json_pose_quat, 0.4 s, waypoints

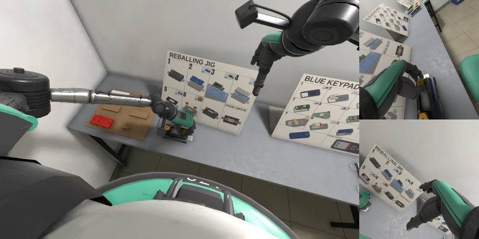R 420 -100 391, 0 0 -100, 100 0 0, 96, tips 15 -12 123, 21 106 124, 4 106 125, -13 107 122, -28 104 102. L 379 77 53, 1 2 -100, -27 96 1, 14, tips 17 -34 123, 24 -63 125, 5 -62 124, -10 -42 56, -22 -41 51. Base. Camera 69 17 666, 51 13 -85, 25 -97 0
{"right": {"position": [0.420, -0.100, 0.391], "rotation": [0.000, 0.707, 0.707, 0.000], "gripper": 0.096, "thumb": [0.015, -0.012, 0.123], "index": [0.021, 0.106, 0.124], "middle": [0.004, 0.106, 0.125], "ring": [-0.013, 0.107, 0.122], "little": [-0.028, 0.104, 0.102]}, "left": {"position": [0.379, 0.077, 0.053], "rotation": [0.005, -0.136, 0.991, 0.008], "gripper": 0.014, "thumb": [0.017, -0.034, 0.123], "index": [0.024, -0.063, 0.125], "middle": [0.005, -0.062, 0.124], "ring": [-0.010, -0.042, 0.056], "little": [-0.022, -0.041, 0.051]}, "base": [0.000, 0.000, 0.000]}

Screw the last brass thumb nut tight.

{"right": {"position": [0.419, -0.101, 0.391]}, "left": {"position": [0.379, 0.077, 0.054], "rotation": [-0.003, 0.160, 0.987, 0.005], "gripper": 0.000, "thumb": [0.017, -0.065, 0.108], "index": [0.021, -0.046, 0.118], "middle": [0.005, -0.047, 0.118], "ring": [-0.011, -0.043, 0.056]}}
